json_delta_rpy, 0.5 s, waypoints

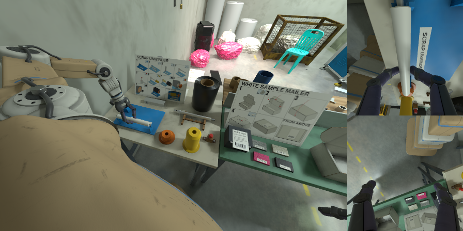R 316 -259 286, 0 0 -100, 0 100 0, 126, tips 0 -74 146, 0 74 147. L 211 532 83, 6 -30 -95, 89 44 -8, 18, tips 0 17 145, 0 -18 146. Base. Head 44 49. Camera 72 57 622, 47 46 -76, 70 -72 0

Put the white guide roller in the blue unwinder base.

{"right": {"position": {"x": 0.0, "y": -0.1, "z": 0.0}}, "left": {"position": {"x": 1.6, "y": 0.0, "z": -23.8}, "grip": 0.02, "thumb": {"thumb_x": 0.0, "thumb_y": -25.2, "thumb_z": -12.5}, "index": {"index_x": 0.0, "index_y": 35.9, "index_z": -19.7}}, "base": {"forward": 0.0, "left": -0.2, "turn_left": 0.0}, "head": {"pan": -0.2, "tilt": 0.0}}
